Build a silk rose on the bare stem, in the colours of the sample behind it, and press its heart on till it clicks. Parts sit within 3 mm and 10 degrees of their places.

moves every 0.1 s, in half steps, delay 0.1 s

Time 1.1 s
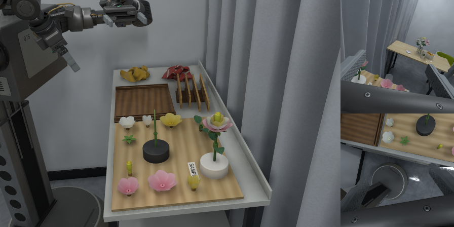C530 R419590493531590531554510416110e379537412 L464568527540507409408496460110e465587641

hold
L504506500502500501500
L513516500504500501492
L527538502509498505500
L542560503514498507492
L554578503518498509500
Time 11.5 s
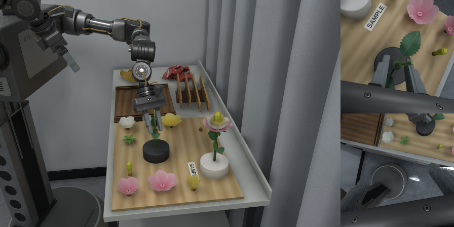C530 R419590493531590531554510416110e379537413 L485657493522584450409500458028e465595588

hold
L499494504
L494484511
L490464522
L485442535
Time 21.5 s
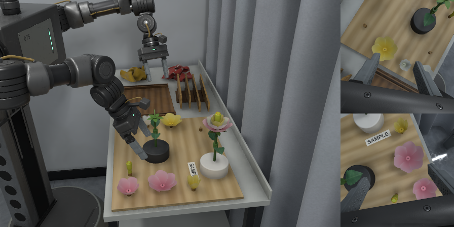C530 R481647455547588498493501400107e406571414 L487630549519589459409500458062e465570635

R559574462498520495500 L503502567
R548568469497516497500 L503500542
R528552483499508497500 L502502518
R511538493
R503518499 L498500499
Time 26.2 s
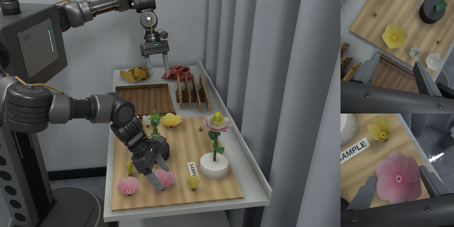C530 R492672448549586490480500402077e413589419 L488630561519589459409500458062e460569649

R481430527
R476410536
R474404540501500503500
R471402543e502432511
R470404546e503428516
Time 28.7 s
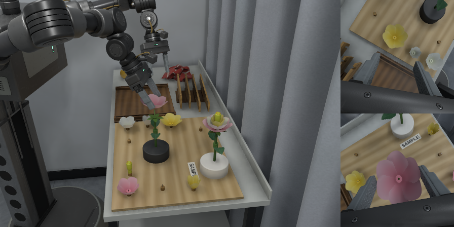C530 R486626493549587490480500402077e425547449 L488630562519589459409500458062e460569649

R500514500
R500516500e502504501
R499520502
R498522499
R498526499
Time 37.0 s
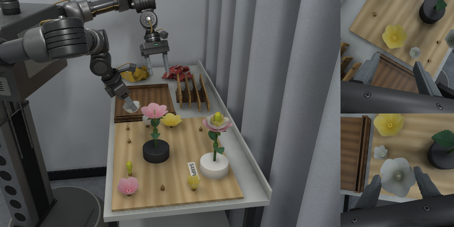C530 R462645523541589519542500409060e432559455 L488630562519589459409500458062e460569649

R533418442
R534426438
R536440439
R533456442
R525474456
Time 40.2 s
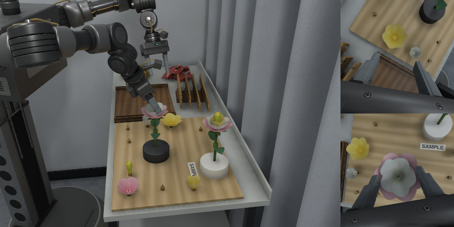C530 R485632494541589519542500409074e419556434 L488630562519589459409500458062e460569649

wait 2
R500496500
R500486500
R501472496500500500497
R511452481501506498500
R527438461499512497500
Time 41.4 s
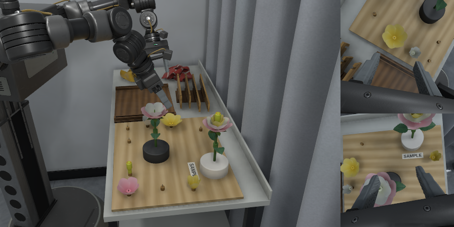C530 R496620478547588511524500403067e416551433 L487630562519589459409500458062e460569649

R549580431500528494500
R544586433500526494497
R543586437500526494500
R544590435500526496497
R543590437500526496500
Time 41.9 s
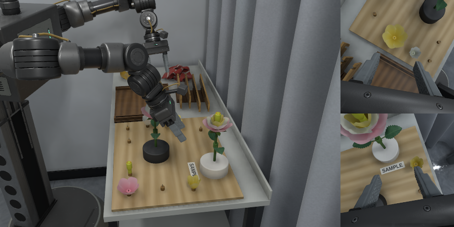C530 R509640460552586499499500400061e421565432 L488630562519589459409500458062e460569649

R537584446500524496497
R531578456500520496500
R518560475
R507542492499504497500
R500520500
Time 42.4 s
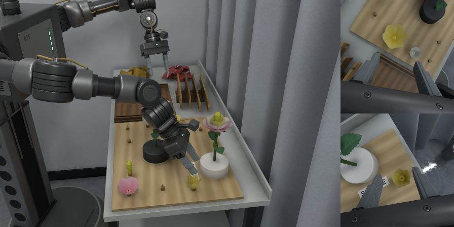C530 R518660447553584490481500402055e426580436 L488630562519589459409500458062e460569649

hold
hold
hold
R500510500
R500522500500500500497
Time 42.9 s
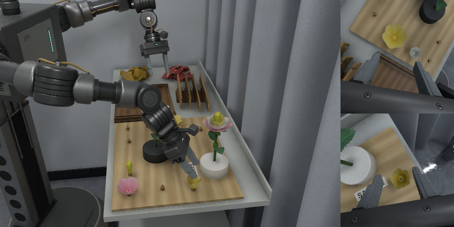C530 R518663447553584489481500402055e426582436 L488630562519589459409500458062e460569649

R498534499
R500540500502500501496
R500538500
R500528500501500498500
R499514502
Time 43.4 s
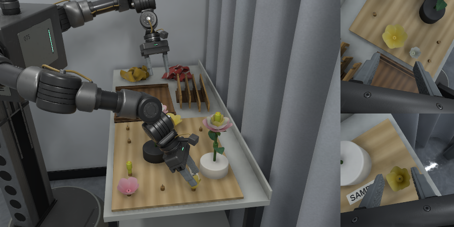C530 R518672447553584490481500402050e427587437 L488630562519589459409500458062e460569649

hold
hold
R500500500500500500487
R500500500
hold
hold
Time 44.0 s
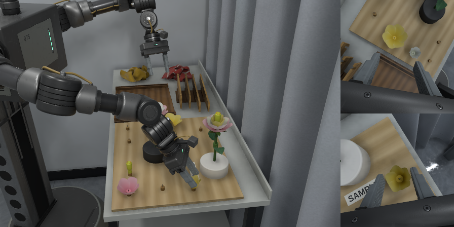C530 R518673447554584490481500402043e427589436 L488630562519589459409500458062e460569649

hold
hold
hold
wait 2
R498496499
R498492499
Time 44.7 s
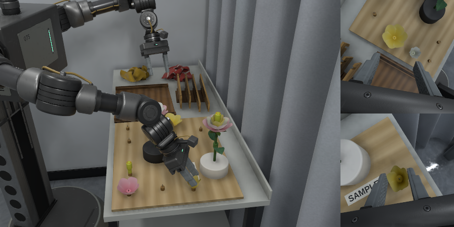C530 R518673447554584490481500402037e427589436 L488630562519589459409500458062e460569649

R500490500
R500490500
hold
hold
hold
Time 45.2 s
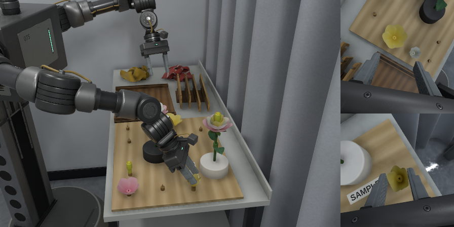C530 R518671447554584490481500402037e427587436 L488630562519589459409500458062e460569649

R497488501
R493472506
R484448515e492458488
R471432525e485442484
R462414533
R458406538
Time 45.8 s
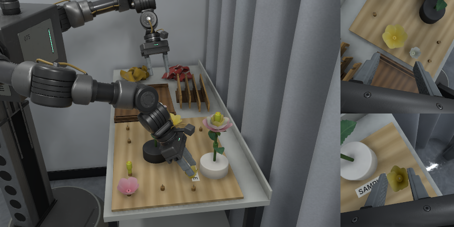C530 R514662450554584490481500402037e425580434 L488630561519589459409500458062e460569649

R456402537
R455402539
R455404541
R451408546
R444418552
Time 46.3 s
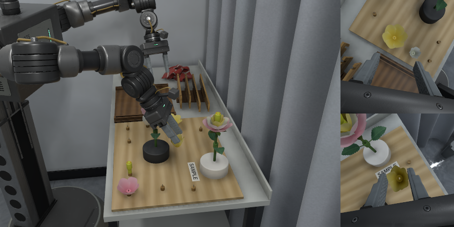C530 R503637460554583490481500402037e419563430 L488630561519589459409500458062e460569649

R436426557e484436513
R429446565e489442519
R423466569e491442529
R425486568e496446535
R432496562e500454539
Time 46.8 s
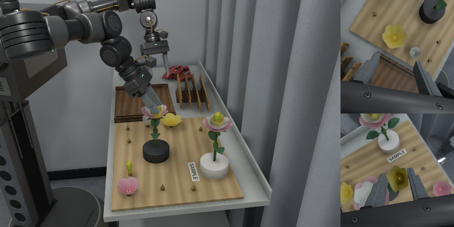C530 R487621475554583490481500402037e416548434 L488630562519589459409500458062e460569649

R448500547e502462535
R467502530e498466529
R484502515e497476518
hold
hold
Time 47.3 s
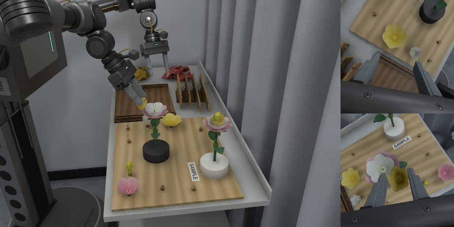C530 R475620485554584489481500402037e415539442 L488630562519589459409500458062e460569649

hold
R505500504
R513500511
R528500523
R539500532
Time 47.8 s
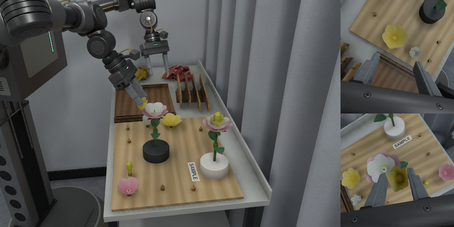C530 R476620486554584490480500402037e416539443 L488630561519589459409500458062e461569649

R544504536
R540510534
R524514522
R508516507
R500516500500500500500
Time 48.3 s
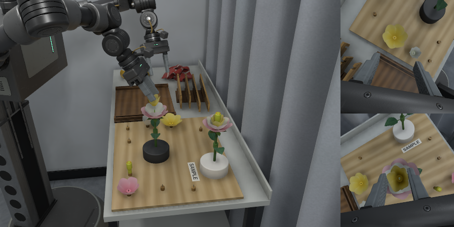C530 R486622494553584490481500402037e422541451 L488630562519589459409500458062e460569649

R499516497
R500518500
R500520500
R500520500
R500518500
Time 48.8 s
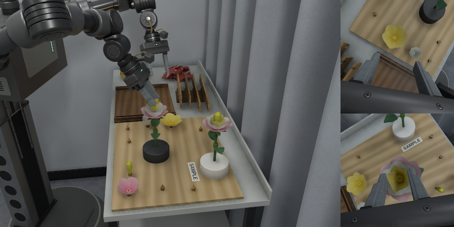C530 R486627494553584490481500402037e424544451 L488630562519589459409500458062e460569649

hold
R498504499
hold
hold
R500500500500500500513
hold
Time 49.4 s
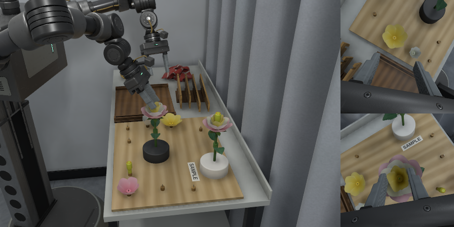C530 R486629494553584490481500402037e425546451 L488630562519589459409500458062e460569649

hold
hold
hold
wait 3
R500496500
R500486500
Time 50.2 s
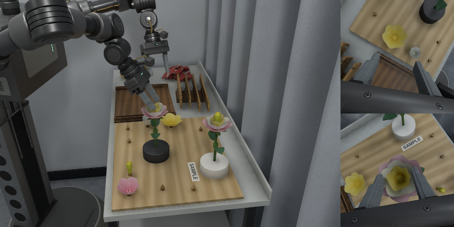C530 R486629494553584490481500402050e425546451 L488630562519589459409500458062e460569649

R497472497500500500497
R485452482
R472440462501498503500e456458464
R452450439500498504497
R442478427502498507500
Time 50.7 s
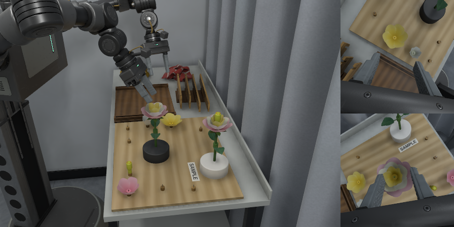C530 R482619489553584490481500402044e420540447 L488631562518589459409500458062e460569649

R446526428502498507497
R456570441502498507500
R464598452500498506497
R472606462500498506500e504562461
R472608466500500506497
